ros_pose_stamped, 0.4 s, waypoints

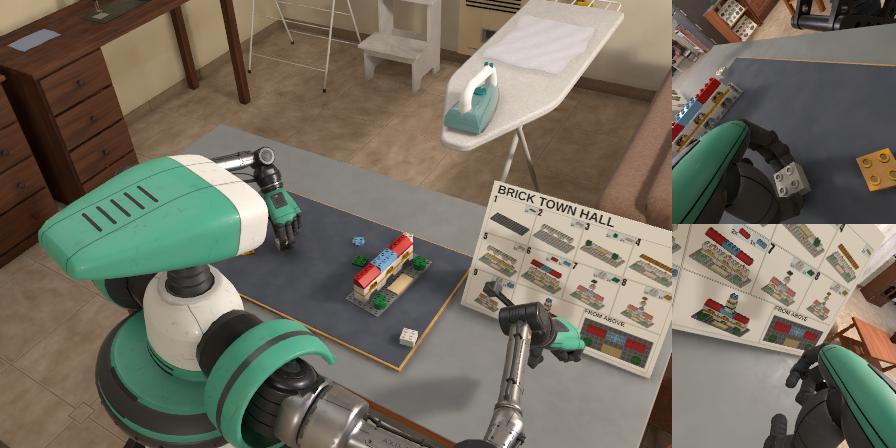R 564 -354 102, 1 1 -100, 98 -22 1, 19, tips 17 23 106, 17 70 108, 6 43 74, -10 40 66, -21 39 60. L 451 373 33, 0 0 -100, 22 97 0, 28, tips 15 -24 125, 24 -67 125, 7 -67 125, -10 -40 65, -21 -39 59. Base. Camera -217 -744 1148, 46 61 -64, 75 -65 -8
right_pose: {position: {x: 0.5640, y: -0.3538, z: 0.1016}, orientation: {x: -0.780, y: -0.626, z: -0.006, w: 0.001}}
right_gripper: {position: 0.0186}
right_thumb: {thumb_x: 0.0171, thumb_y: 0.0233, thumb_z: 0.1063}
right_index: {index_x: 0.0168, index_y: 0.0702, index_z: 0.1081}
right_middle: {middle_x: 0.0063, middle_y: 0.0435, middle_z: 0.0741}
right_ring: {ring_x: -0.0095, ring_y: 0.0404, ring_z: 0.0665}
right_little: {little_x: -0.0214, little_y: 0.0392, little_z: 0.0600}
left_pose: {position: {x: 0.4506, y: 0.3732, z: 0.0326}, orientation: {x: -0.113, y: -0.994, z: -0.002, w: 0.002}}
left_gripper: {position: 0.0283}
left_thumb: {thumb_x: 0.0148, thumb_y: -0.0240, thumb_z: 0.1246}
left_index: {index_x: 0.0239, index_y: -0.0672, index_z: 0.1253}
left_middle: {middle_x: 0.0066, middle_y: -0.0674, middle_z: 0.1253}
left_ring: {ring_x: -0.0097, ring_y: -0.0401, ring_z: 0.0655}
left_little: {little_x: -0.0214, little_y: -0.0389, little_z: 0.0589}
base: {forward: 0.0000, left: 0.0000, turn_left: 0.000}

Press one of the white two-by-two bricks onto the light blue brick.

right_pose: {position: {x: 0.5640, y: -0.3536, z: 0.1018}, orientation: {x: -0.779, y: -0.626, z: -0.005, w: 0.001}}
right_gripper: {position: 0.0188}
right_thumb: {thumb_x: 0.0176, thumb_y: 0.0228, thumb_z: 0.1067}
right_index: {index_x: 0.0169, index_y: 0.0709, index_z: 0.1081}
right_middle: {middle_x: 0.0062, middle_y: 0.0434, middle_z: 0.0748}
right_ring: {ring_x: -0.0095, ring_y: 0.0404, ring_z: 0.0666}
right_little: {little_x: -0.0213, little_y: 0.0392, little_z: 0.0600}
left_pose: {position: {x: 0.4527, y: 0.3678, z: 0.0421}, orientation: {x: -0.096, y: -0.995, z: -0.001, w: 0.002}}
left_gripper: {position: 0.0116}
left_thumb: {thumb_x: 0.0164, thumb_y: -0.0443, thumb_z: 0.1189}
left_index: {index_x: 0.0226, index_y: -0.0573, index_z: 0.1231}
left_middle: {middle_x: 0.0060, middle_y: -0.0570, middle_z: 0.1221}
left_ring: {ring_x: -0.0096, ring_y: -0.0400, ring_z: 0.0603}
left_little: {little_x: -0.0201, little_y: -0.0394, little_z: 0.0547}
base: {forward: 0.0000, left: 0.0001, turn_left: 0.000}
